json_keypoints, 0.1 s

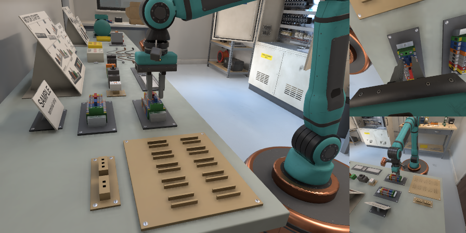R 716 -133 71, 0 0 -100, 99 -16 0, 22. Camera 973 490 312, -42 -80 -42, -90 44 5
{"arm": {"points": [716.9, -132.7, 190.9, 695.8, -129.2, 71.0, 737.1, -136.0, 70.8]}}

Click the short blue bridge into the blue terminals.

{"arm": {"points": [716.7, -132.8, 227.6, 695.7, -129.5, 107.7, 737.0, -136.3, 107.6]}}
